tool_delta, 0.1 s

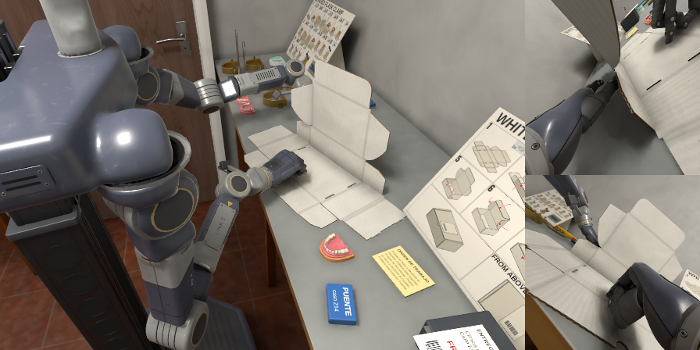R 74 588 750, 51 74 44, 57 -67 48, 0, tips 21 44 81, 17 49 125, 6 44 74, -10 40 66, -22 39 60. L 184 597 948, 22 96 -18, -55 28 79, 39, tips 73 -95 75, 27 -143 97, 4 -154 102, -17 -145 97, -40 -123 85. Base. Camera 598, -2 62 78, 100 3 0

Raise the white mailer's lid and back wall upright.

R498484516505499500500t500500500i508473485m500500500r500500500l501499501 L488502508500499500498t495497500i500500500m500500500r500500500l500500500 B500500500
